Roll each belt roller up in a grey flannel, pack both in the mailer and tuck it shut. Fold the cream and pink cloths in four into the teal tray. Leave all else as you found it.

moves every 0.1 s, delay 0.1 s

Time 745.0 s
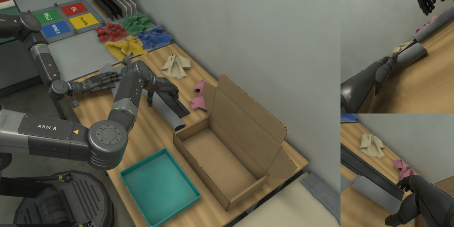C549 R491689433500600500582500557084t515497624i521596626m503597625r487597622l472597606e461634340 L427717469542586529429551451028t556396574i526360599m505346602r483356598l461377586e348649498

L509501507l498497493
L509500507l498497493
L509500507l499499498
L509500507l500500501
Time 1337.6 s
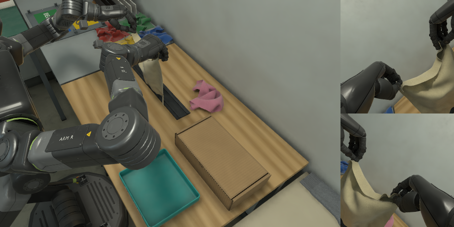C549 R488639436533585541553447566000t517549621i527555626m504552625r487548622l472550610e481603323 L463639475551585514418553478000t516450620i523445624m504448623r488449622l473447610e372657509

hold
hold
hold
hold
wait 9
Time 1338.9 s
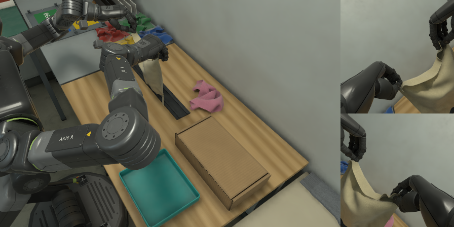C549 R488639436533585541553447566000t517549621i527555626m504552625r487548622l472550610e481603323 L463639475551585514418553478000t516450620i523445624m504448623r488449622l473447610e372657509

B497498500
B488493500
B475485501
B463477502
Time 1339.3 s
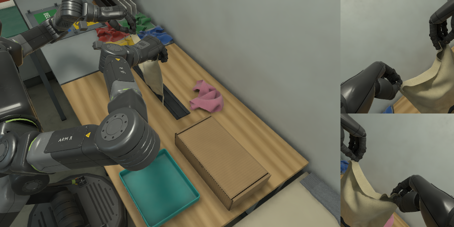C549 R486640432533585540553448567000t517549621i527555626m504552625r487548622l472550610e478603318 L461640472551585513418553478000t516450620i523445624m504448623r488449622l473447610e369657503

B455473502
B454472502
B459475501
B469481501
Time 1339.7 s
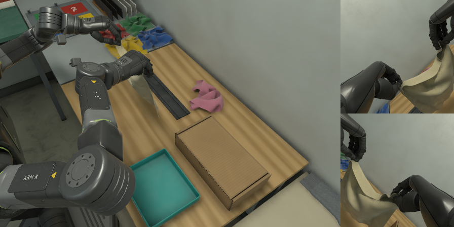C549 R475638409533584542553446566000t517549621i527555626m504552625r487548622l472550610e469603298 L449638449551584515418553478000t516450620i523445624m504448623r488449622l473447610e359657483

B482489501
hold
hold
hold
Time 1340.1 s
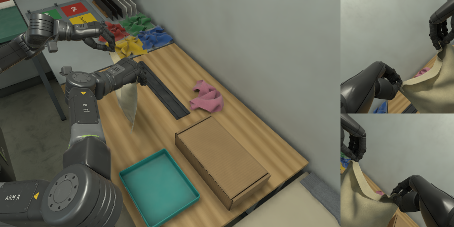C549 R473639407533585541553447567000t517549621i527555626m504552625r487548622l472550610e467603294 L447639446551585514418553477000t516450620i523445624m504448623r488449622l473447610e356657478

hold
hold
hold
R499499499
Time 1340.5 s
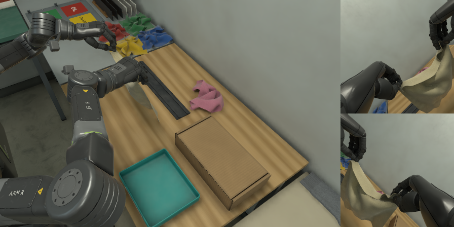C549 R473639406533585541553447566000t517549621i527555626m504552625r487548622l472550610e467603294 L447639446551585514418553478000t516450620i523445624m504448623r488449622l473447610e356657478

hold
hold
hold
hold
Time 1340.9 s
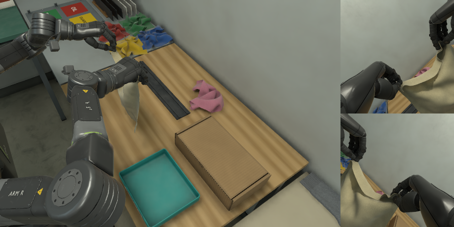C549 R474640407533585541553447567000t517549621i527555626m504552625r487548622l472550610e467603294 L448639446551585514418553477000t516450620i523445624m504448623r488449622l473447610e356657478

hold
hold
hold
hold
